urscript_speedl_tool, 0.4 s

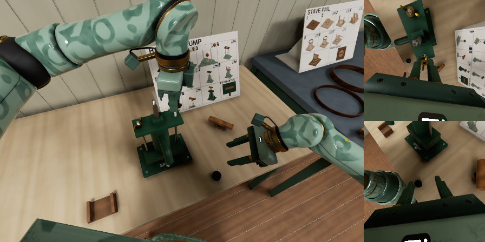R 159 468 234, -67 74 8, 12 0 99, 54. L -19 317 305, 0 100 -1, 16 1 99, 17. Base. Head 9 52. Camera 583, 0 79 62, 100 0 0

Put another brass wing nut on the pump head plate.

speedl(in_tool([0.000, 0.000, 0.000, 0.00, 0.00, 0.00]), a=5) # right
rq_move(130) # right
speedl(in_tool([0.000, 0.006, 0.026, 0.00, 0.00, 0.00]), a=5) # left
rq_move(255) # left
set_base([0.000, 0.000, 0.000])
set_head([0.00, 0.00])
